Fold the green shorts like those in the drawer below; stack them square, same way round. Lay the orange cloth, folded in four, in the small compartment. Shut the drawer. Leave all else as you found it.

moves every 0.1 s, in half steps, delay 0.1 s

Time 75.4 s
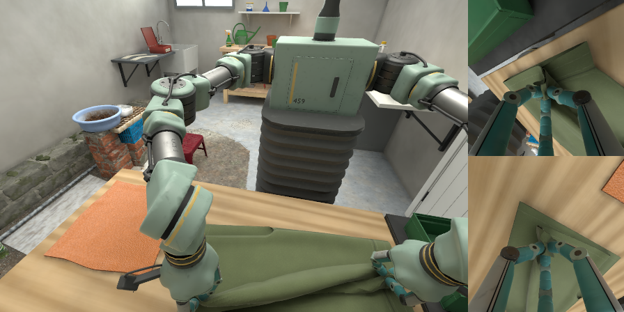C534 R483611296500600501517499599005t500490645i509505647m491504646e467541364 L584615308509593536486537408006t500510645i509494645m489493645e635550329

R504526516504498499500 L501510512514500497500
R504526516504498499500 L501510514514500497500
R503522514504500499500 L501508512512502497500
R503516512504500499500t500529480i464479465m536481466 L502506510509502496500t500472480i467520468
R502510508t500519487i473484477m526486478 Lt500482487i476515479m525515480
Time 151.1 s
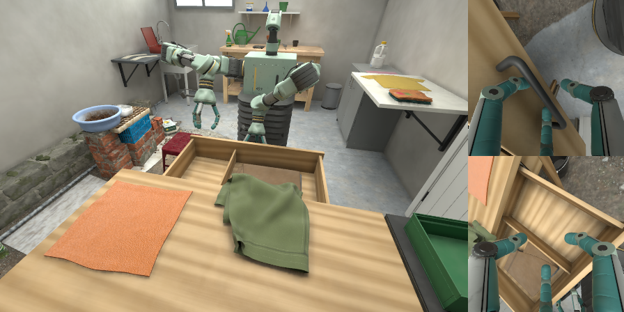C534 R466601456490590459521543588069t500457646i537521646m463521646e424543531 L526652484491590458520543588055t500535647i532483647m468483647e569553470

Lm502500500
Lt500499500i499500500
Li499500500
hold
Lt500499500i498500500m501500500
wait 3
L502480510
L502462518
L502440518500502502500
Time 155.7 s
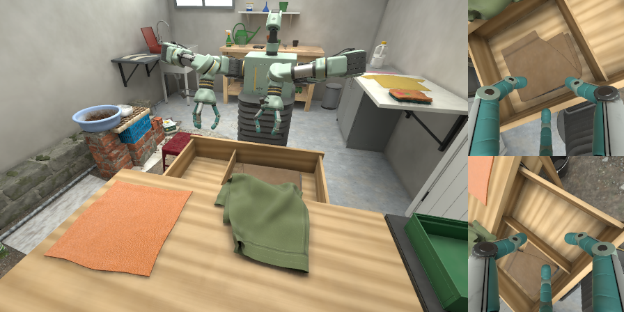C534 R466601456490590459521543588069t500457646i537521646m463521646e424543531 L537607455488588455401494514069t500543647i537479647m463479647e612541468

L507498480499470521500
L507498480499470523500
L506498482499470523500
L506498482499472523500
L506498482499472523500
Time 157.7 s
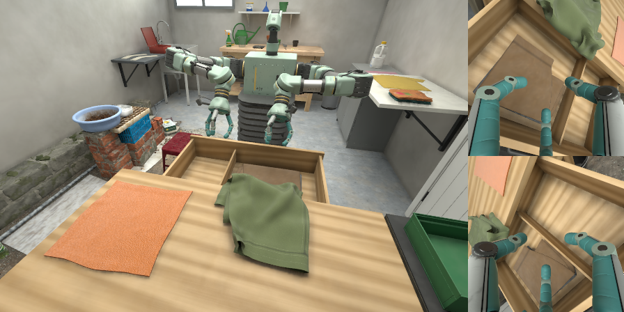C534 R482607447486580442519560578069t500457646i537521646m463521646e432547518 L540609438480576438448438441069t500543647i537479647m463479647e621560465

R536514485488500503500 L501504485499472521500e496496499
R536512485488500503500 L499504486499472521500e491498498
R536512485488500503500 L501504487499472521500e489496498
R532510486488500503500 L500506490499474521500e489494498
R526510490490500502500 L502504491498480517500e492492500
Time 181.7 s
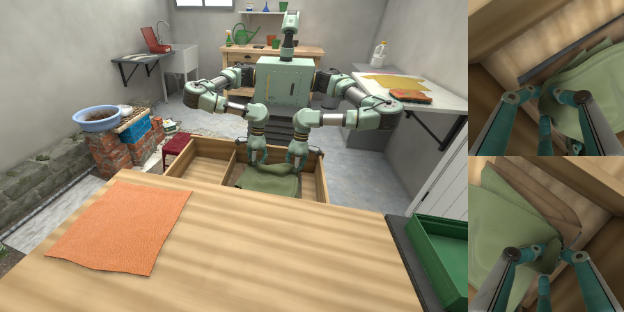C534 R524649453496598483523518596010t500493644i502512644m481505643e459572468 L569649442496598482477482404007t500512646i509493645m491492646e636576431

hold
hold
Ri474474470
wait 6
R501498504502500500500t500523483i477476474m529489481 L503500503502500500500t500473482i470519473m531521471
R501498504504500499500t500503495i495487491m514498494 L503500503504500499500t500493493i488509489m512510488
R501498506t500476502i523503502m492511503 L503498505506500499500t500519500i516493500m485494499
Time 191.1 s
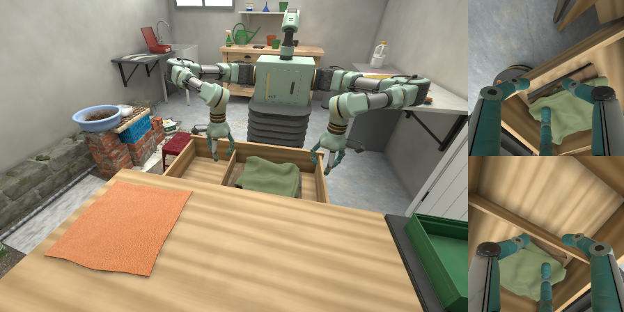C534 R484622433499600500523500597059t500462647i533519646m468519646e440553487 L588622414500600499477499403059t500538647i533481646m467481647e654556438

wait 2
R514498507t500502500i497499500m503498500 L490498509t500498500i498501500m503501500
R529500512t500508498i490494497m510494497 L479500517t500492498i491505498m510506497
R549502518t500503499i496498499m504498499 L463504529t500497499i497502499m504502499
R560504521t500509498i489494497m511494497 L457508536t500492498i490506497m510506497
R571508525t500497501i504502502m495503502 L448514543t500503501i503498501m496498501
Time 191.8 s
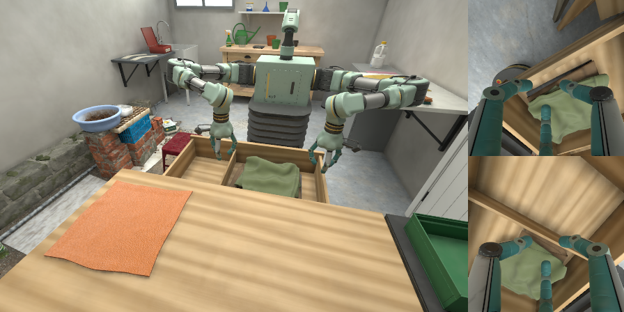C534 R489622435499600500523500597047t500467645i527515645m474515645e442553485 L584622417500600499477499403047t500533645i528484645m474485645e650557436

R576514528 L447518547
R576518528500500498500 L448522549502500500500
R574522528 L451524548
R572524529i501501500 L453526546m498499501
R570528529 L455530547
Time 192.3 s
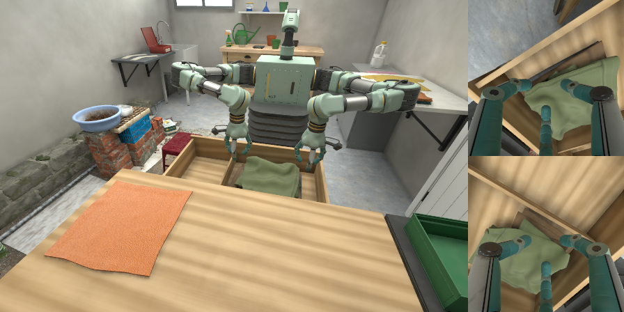C534 R505626440500600500523501597054t500465646i530517647m469518647e448556478 L573627426501600500477500403054t500535646i530482646m470483646e641561433

R570534529 L456536549500500502500
R568540530 L458542549
R562550529 L463548545
R553556527 L472552541
R536560525 L485554534
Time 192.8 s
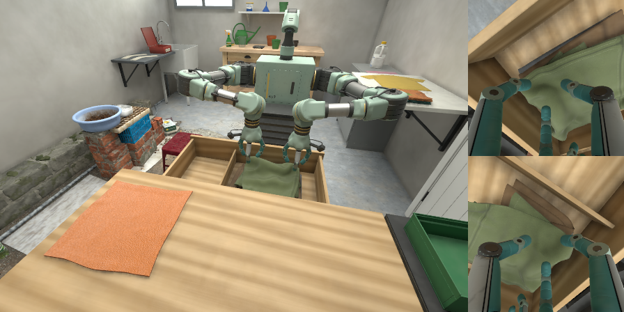C534 R520635446500600500523501597055t500464646i530518647m469518647e456563470 L564636436500600500477500403055t500535646i530482646m469482647e632568430

R523560521 L494554526
R512554516 L500548516
R507544511 L501538512
R501526506 L499522506
L501510504
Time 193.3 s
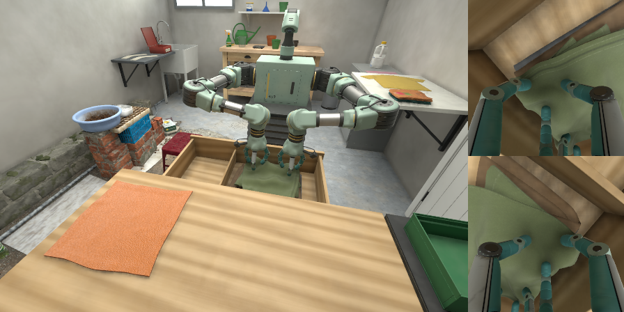C534 R524647449500600500523500597055t500464646i530518647m469518647e459572468 L562647440500600500477500403055t500535646i530482646m469482647e630576430

hold
Li500500501
R500498502
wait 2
R500500502 Li501500500
L500500502
R500502502m500499500
L500502502
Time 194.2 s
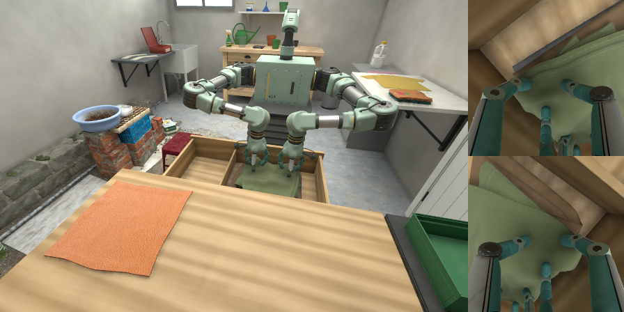C534 R524648450500600500523500597055t500464646i530518647m469518647e458572468 L562648441500600500477500403055t500535646i531483647m469482647e630576430

R498502502 Li501499500
hold
R495502503m501500500 L502500502
L504502501
R495502503
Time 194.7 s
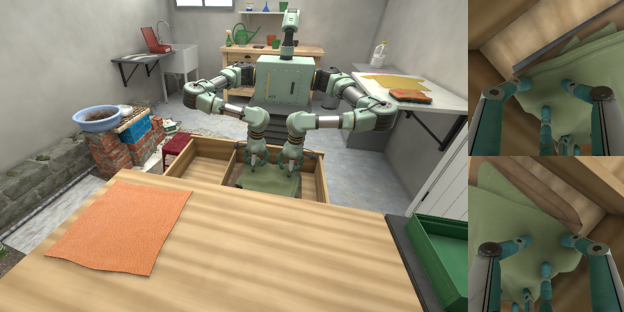C534 R524648450500600500523500597055t500464646i530518647m469517647e458572469 L562648441500600500477500403055t500535646i531482646m469482647e631576430

R495500503 L504500501
R493500504 L504500501
R493502504 L504500501
R493502504 L504502501m501500500
hold
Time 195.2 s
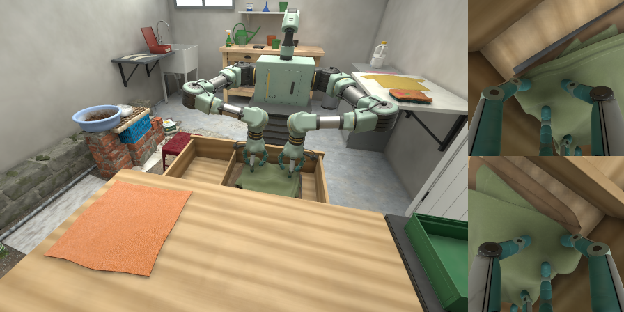C534 R522649450500600500523500597055t500464646i530518647m469518647e457573469 L563648440500600500477500403055t500535646i531482646m469482647e631576430

R495500503 L502500502i501499501
Lm501500499
hold
Rm503500499
Lm501500500
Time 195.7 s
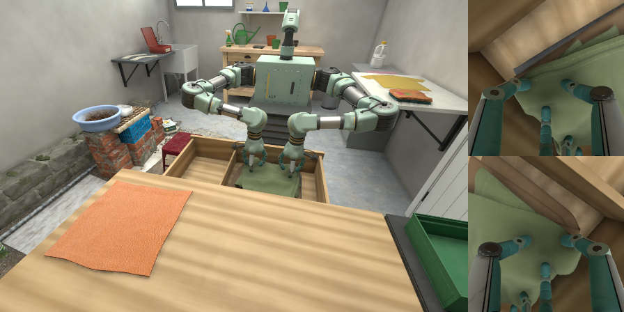C534 R522649450500600500523500597055t500464646i530518647m468518646e456573470 L564649440500600500477500403055t500535646i531482647m469482646e632576430

Rm504500499 Li501500500
L500500502
R500502502m504501500 L500502502
R500504502 L500504502
hold
R498504502
L500502502
R498504502 L500504502m502500500
R498504502m504500501
Li502500501
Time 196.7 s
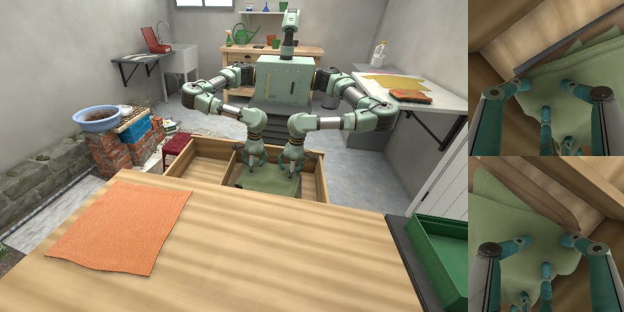C534 R522649450501600500523500597055t500464646i530518647m469518646e456573470 L564649440500600500477500403055t500535646i530482647m469482646e632577430

R498504502 L502504502t500500501
hold
Li501499500
R498504502m504501500 Lm502500501
Rt500500501i501500500
hold
Ri501501500
R498490500 Lt500501500
R496478501498500502500 L500504502t500501499
R493462497495500503500 Lm502500499
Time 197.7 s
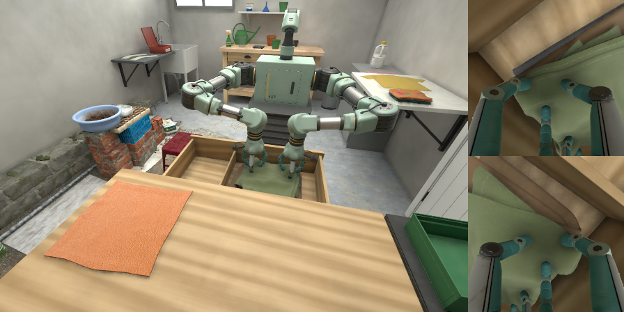C534 R522649450501600500523500597055t500465647i531518647m469518647e456572470 L564650440500600500477500403055t500535647i531482647m469482647e632577431

R494452493491500504500 L500506502
R495450477487498505500t500500499m502499499
R497462460483496506500m499499499
R498474437479492505500m497499500 Li500499500
R499484416477492505500 Lm500500501
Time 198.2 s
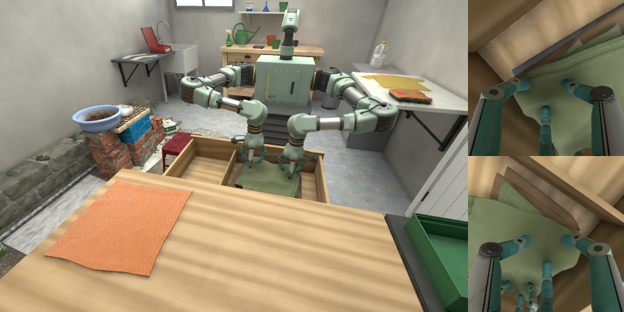C534 R520641445498600491522509597054t500465646i531518647m472518646e457566470 L564650440500600500477500403055t500536646i531482647m470482646e632577430

R499488406477492505500 Lt500501501
R501494403479492505500
R505498406480492504500
R512500409484492502500 Li500500501
R521502411484492502500 Lm499500500
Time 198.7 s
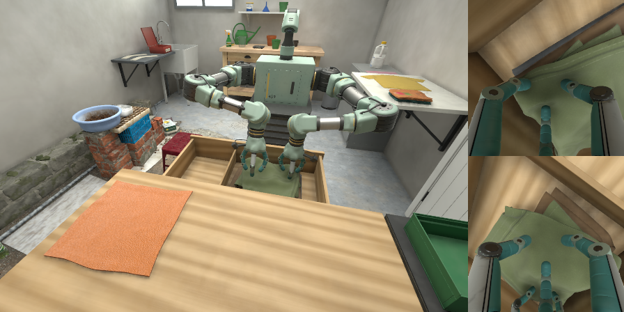C534 R520639425495597476515525596055t500465646i531518647m470517647e462565466 L564650440500600500477500403055t500535647i531482646m470482647e632577430

R527504412486494501500
R532508415486494501500
R533512421486494501500
R532518431488494501500 Li500499500
R526526445490496502500
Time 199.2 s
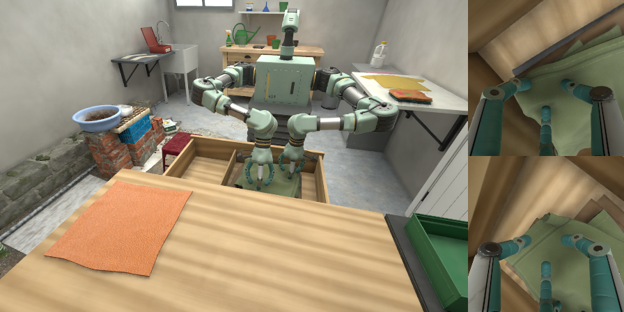C534 R526641406496594466510534593055t500465646i531518647m470517647e472569461 L564650440500600500477500403055t500535647i531482647m469482646e632577430

R520534461
R515538474
R507534486
R505518493
hold
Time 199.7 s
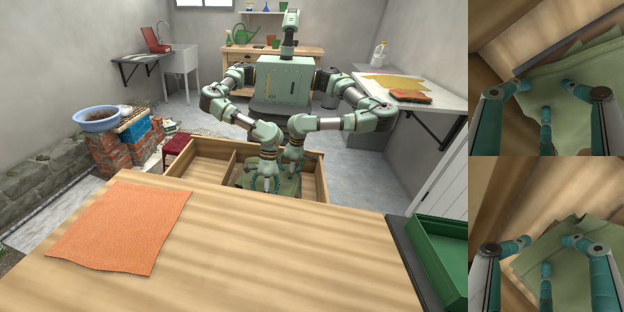C534 R530649398495593464509537593055t500465646i531518647m470517647e478574459 L564650440500600500477500403055t500535647i531482646m469482646e632577430

Ri500499500
Ri499499500m499500500
Li500500501
R498500502 L500506502
R498502502
R500506502m499500500 L500504502
R500506500
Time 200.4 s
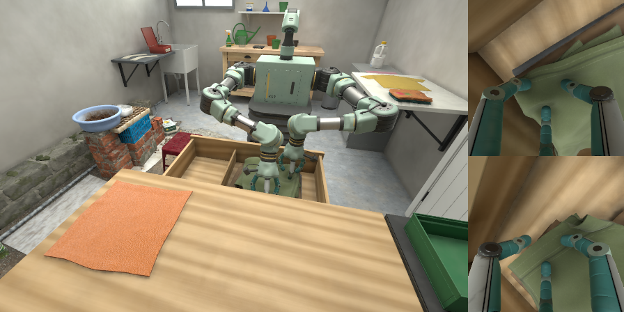C534 R530649398495593463509537592054t500465646i531517646m470517647e478575459 L564650440500600500477500403055t500535647i531482647m469483646e632577430

R500508500m498501500 Lm500499501
R500496500
R500496502 Li500499500
Ri500501501
hold
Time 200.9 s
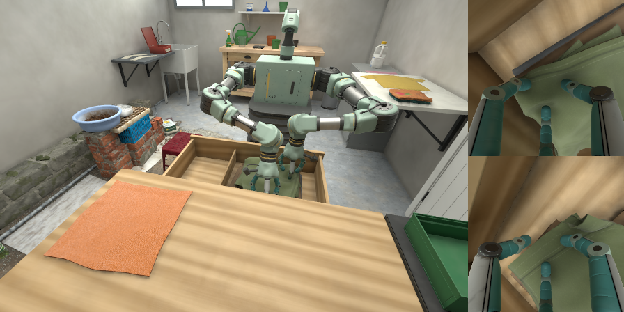C534 R530649398495593463509537593055t500465646i531517646m469518646e478575459 L564650440500600500477500403055t500535647i531482647m469482647e632577430

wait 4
Rm498501501
Ri501501500
hold
Ri501502500
R502500500500498498500
R503500497500496498500
R507498494500494498500
R511498493498492498500i500501500
R513498493498492498500
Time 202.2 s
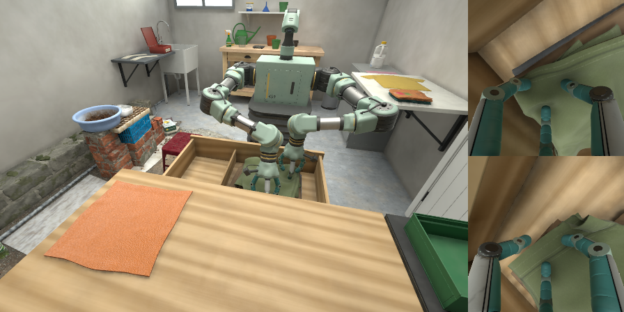C534 R531649397497593463507537593056t500465646i531519647m469518647e478575459 L564650440500600500477500403055t500535647i531482647m469482647e632577430

R513500495498492498500 Li500500499
R513498493500492500500i499499500
R513500495500492500500
R515498493500492498500
R513500495498492498500 Li500500501
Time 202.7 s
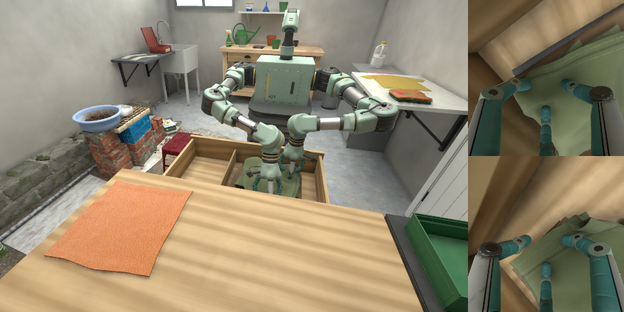C534 R533649396499593463501537593056t500465646i532519647m469518647e480575458 L564650440500600500477500403055t500535647i531482646m469482647e632577430

R513498495498492498500i498499499
R513498495500492500500m499501500 Lm499500500
R513498495500492500500 Li499500501
R513500495500494500500i498499500m499500500
R514500497500494500500
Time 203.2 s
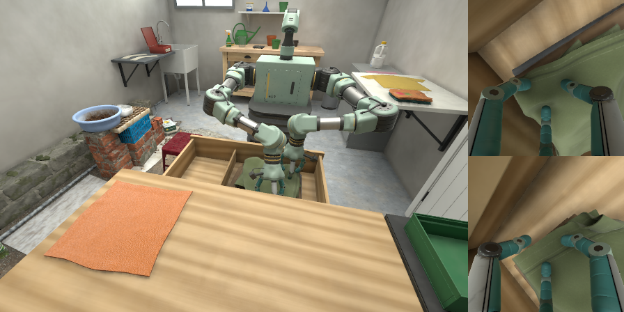C534 R536649394502593462496538593055t500465646i531518646m469519647e481576458 L564650440500600500477500403055t500535647i531482647m469482646e632577430

R512498497500494500500 Lm500499500
R512498497500494500500 L500506502
Ri500500501
L500504502
Ri500501501
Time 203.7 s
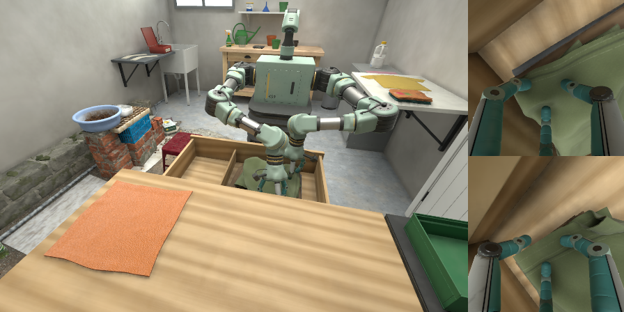C534 R538649393503593463492537592054t500465646i530517647m470518646e483576457 L564650440500600500477500403055t500535647i531482647m469482646e632577430

Rm498500501 Lm500499501
Ri500501500
Ri501501500 L501506504
hold
L501504504
R500494500 L500504502i500499500
R498488500
R498484498i501501500
R496484499498502500500
R494486499500504500500i501500500m500500499
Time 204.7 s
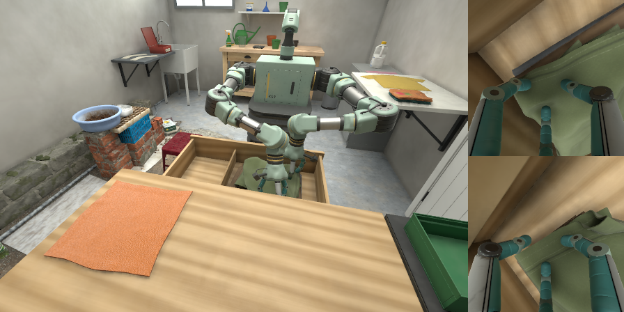C534 R538648393503593463492538592056t500465646i531518647m468518647e483575457 L564650440500600500477500403055t500535647i531482647m469482647e632577430

R490488500500508500500m501500499 Lm501499500
R488492501500512500500i500499500
R485494499500512500500 Lt500502500
R486496501500512500500
R484496502500510500500
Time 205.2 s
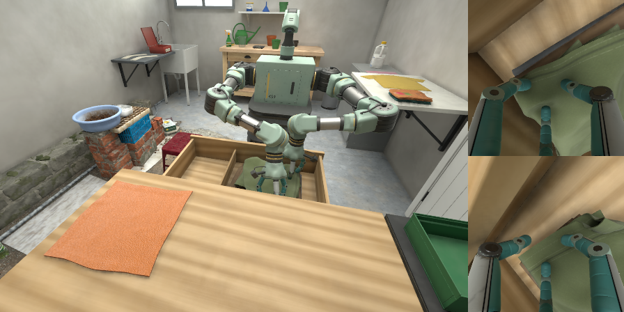C534 R536646392501593462499538593055t500465646i531518647m469518646e482574457 L564650440500600500477500403055t500536646i531482647m469482646e632577430

R486496503500510500500
R486496501498508500500 Li501500500m500500501
R486498501498510500500
R484498502500508500500 Lt500501501
R484498504500510500500
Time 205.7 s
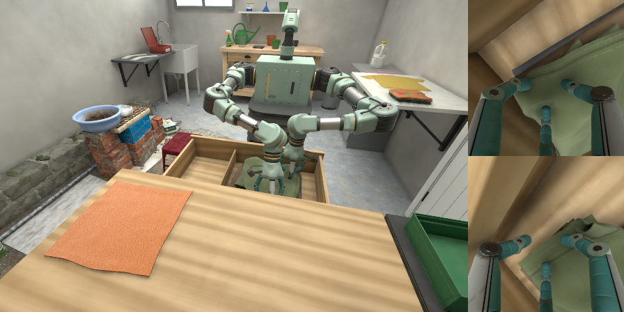C534 R533646392498592462505538592055t500465646i531518647m469518646e481574458 L564650440500600500477500403055t500536646i531482646m469482647e632577430

R486498503500508500500
R486498503500508500500
R486498503500508500500 Lm500499500
R484500504500508500500
R486500503500508500500 Lt500501500i500500501
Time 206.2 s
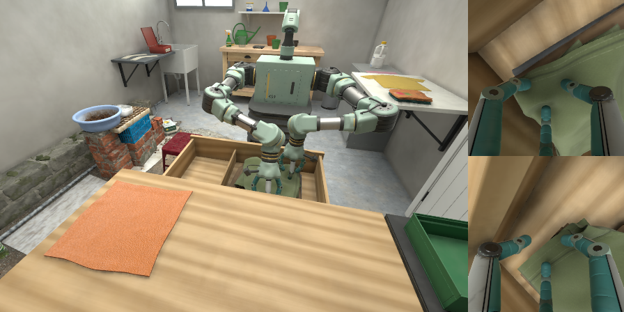C534 R530646393496593462511538592055t500465646i531518647m469518646e479574458 L564650440500600500477500403055t500536647i531482646m469482647e632577430

R487500505500508500500
R487500505500506500500
R487502505500506500500
R486504503500506500500 Li500499500
R486506503500506500500
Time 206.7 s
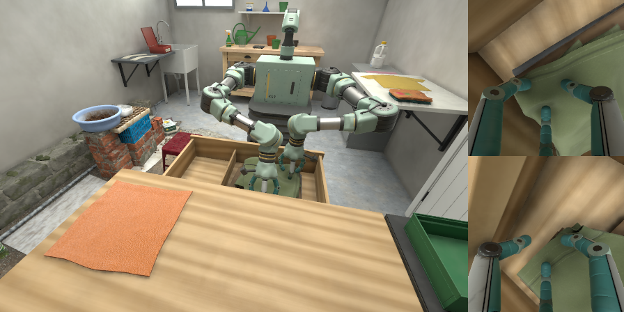C534 R527647393494593463516538591055t500465646i531518647m469518646e478574459 L564650440500600500477500403055t500536647i531482647m469482647e632577430

R488506503500506500500
R490508502
R492510502
Rt500500501
hold
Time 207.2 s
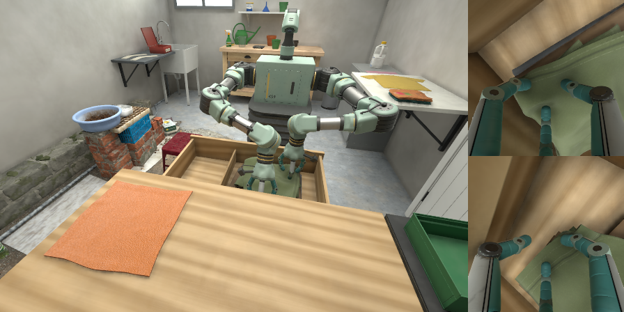C534 R525649394493592463518538591055t500465646i531517647m469518646e477575459 L564650440500600500477500403055t500535647i531482646m469482647e632577430

hold
Ri500501500
hold
hold
Rt500500499i501501500
hold
Rt500499499m501500500
R498498502
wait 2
Rm501500501
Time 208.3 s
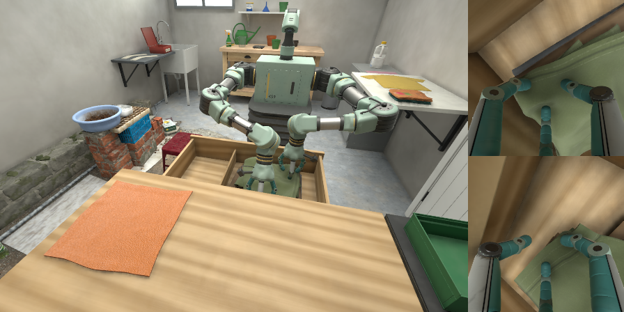C534 R525649394493592463518538591055t500464647i530517646m469517647e477575459 L564650440500600500477500403055t500535647i531482647m469482647e632577430

Rt500499501
Li500500501
hold
Rt500499500
R500498502i501501501
R504500501500498500500
R508500500500494500500m501501500 Lm501499501
R512500499500492500500i501501500m501501499
R518498500498490500500t500501500
R522500499498488500500 Li500499500
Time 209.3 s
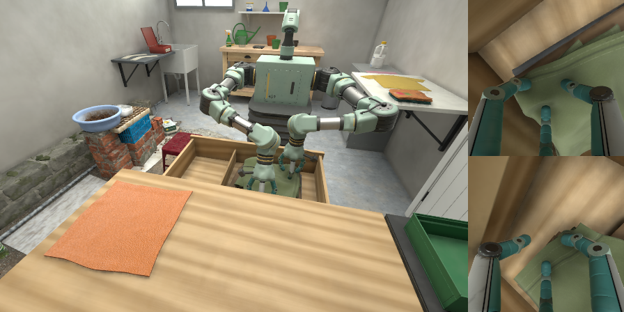C534 R526649393494592462515538591055t500464647i532518647m471517646e478575459 L564650440500600500477500403055t500535647i531482647m470482647e632577430

R524500499498488500500m498501500
R524500499498488500500i499501500m498501500 Lm500499500
R526498498498488498500m497501501 Lt500502500
R526498496498486498500i498501500
R523498495498488498500m497501501
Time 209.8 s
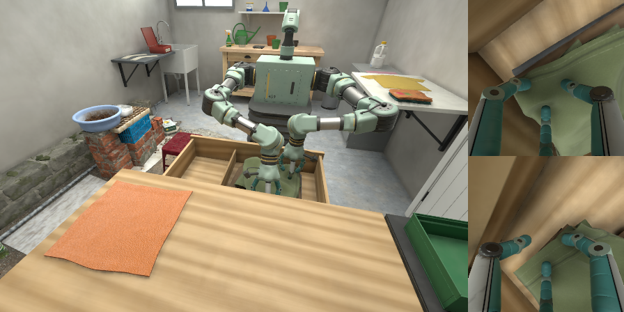C534 R532649393497592461507540592056t500464647i533518647m470518646e480576458 L564650440500600500477500403055t500536646i531482647m469482647e632577430

R518498496498490500500i497500500
R514498497498494500500
Lt500501501i499500500
Rm497501501
hold
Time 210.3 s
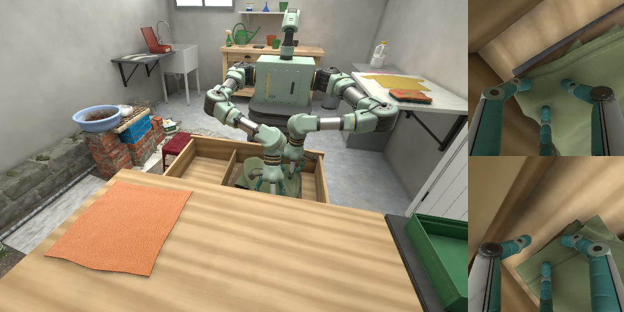C534 R534649392499591460502540591055t500464647i531518647m469518647e481576458 L564650440500600500477500403055t500536647i531482647m469482646e632577430

R500500502 Lm500499500
Ri498499499
Rm498501500 L500498502t500501500
L500490502
Ri499500500 L500482502
R500498502 L503466503i500499500
Ri500500501 L503450503m500500501
L507438505496500499500t500499500m500501500
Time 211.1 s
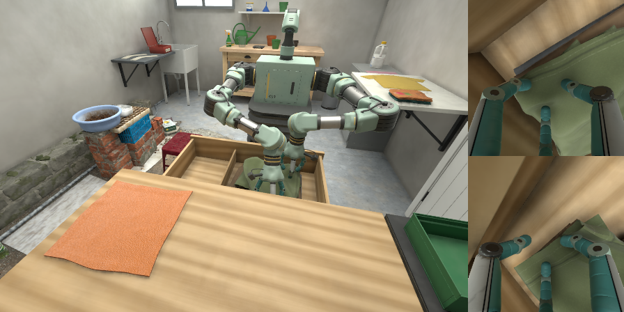C534 R534649392499592460502540591054t500464647i530518646m469518646e481576458 L564647440500600500477500403055t500536647i530482647m469481647e632574430

L513434505494500499500i500501500
Ri500500499 L525436511492500502500i500501500
L536438514492500502500
Ri501500500 L547444518492500502500
Ri501500500 L554450521492500502500
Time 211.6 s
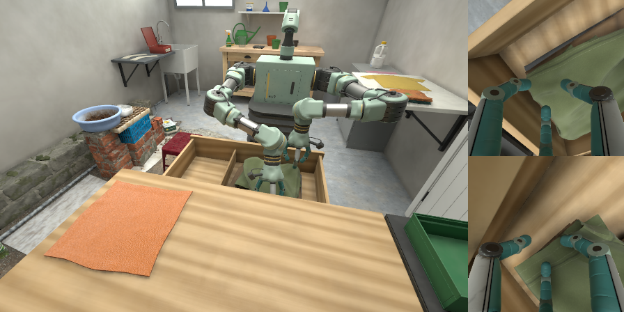C534 R534649392499591460502540591055t500464647i530518646m469518646e481576458 L569633442499600495477495403054t500535647i531482647m469482647e638565432

L552460519494500501500
L543470519496500501500
L527480512
L514490507498500498500
Ri500500501
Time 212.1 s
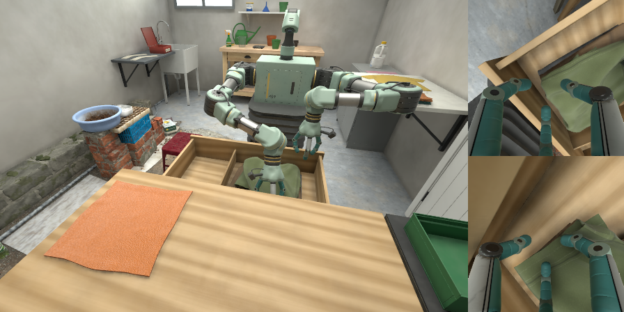C534 R534649392499591460502540591055t500464647i531518646m469518646e481576458 L578627445498600492477492403054t500535647i531482647m469482647e647561435

hold
L498498502500500500500
Rt500502500i499500500m500500501
R495498503498502500500t500504499i496498499m503498499 L498498502
R489498507496506499500t500501500i499500500m501499500
R483498508494508499500i499500500
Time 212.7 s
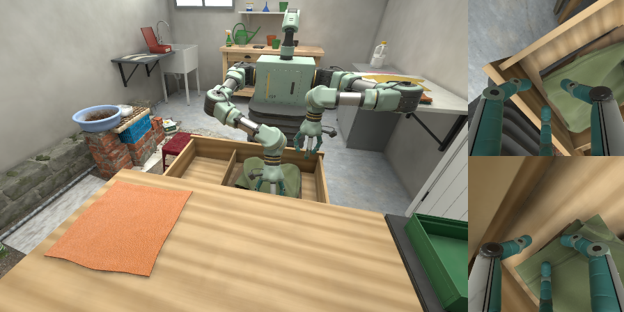C534 R534649392499591459503541591051t500467646i529517647m470517646e481576458 L578627445498600491477491403054t500535647i531482647m469482647e647561435

R481496508492508500500
R484488510490506500500
R491474512488504501500m501501500
R494458520
R496446528498504500500
